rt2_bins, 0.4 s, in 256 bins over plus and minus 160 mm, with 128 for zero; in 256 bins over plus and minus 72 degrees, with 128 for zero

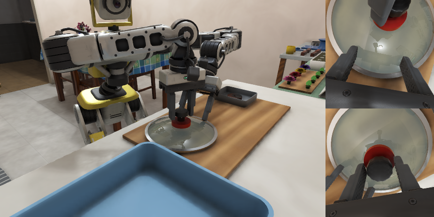R 495 -3 74, 0 0 -100, -15 -99 0, 46. L 464 65 40, 25 -53 -81, -91 -42 0, 71. Base. Camera 931 -342 339, -77 49 -42, 54 84 -1

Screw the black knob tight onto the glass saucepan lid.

0 128 127 128 128 128 161 241 128 128 128 128 128 128 92 128 128 128
